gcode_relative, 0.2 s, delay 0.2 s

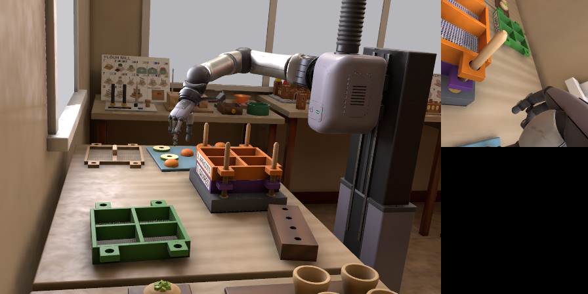R 484 -93 99, -1 1 -100, 66 75 0, 36, tips 13 6 105, 13 73 105, 5 36 62, -8 34 55. Base. Camera 686 1181 420, -23 -94 -25, -97 22 7

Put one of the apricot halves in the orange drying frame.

G91 G1 X3.5 Y-5.4 Z-4.7 A0.0 B0.0 C0.0 S36.7
